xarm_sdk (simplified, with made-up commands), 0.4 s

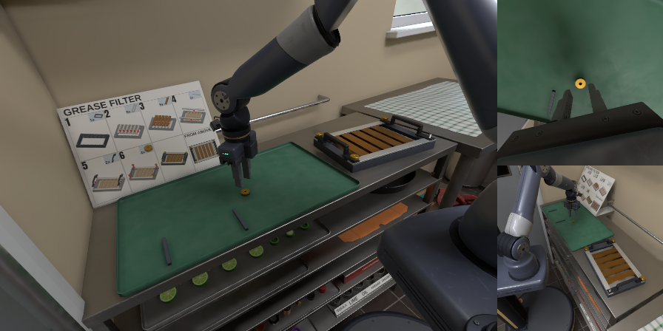R 390 411 62, 0 0 -100, 78 -62 0, 33. Base. Camera -127 449 417, 85 -9 -52, -17 -98 -10
arm.set_servo_cartesian([389.8, 411.4, 61.6, -180.0, 0.2, 51.6])
arm.set_gripper_position(254)
base.move(0.0, 0.0, 0.0)

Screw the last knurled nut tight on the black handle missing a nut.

arm.set_servo_cartesian([390.8, 409.6, 55.1, -180.0, 0.2, 51.5])
base.move(0.0, -0.1, 0.0)
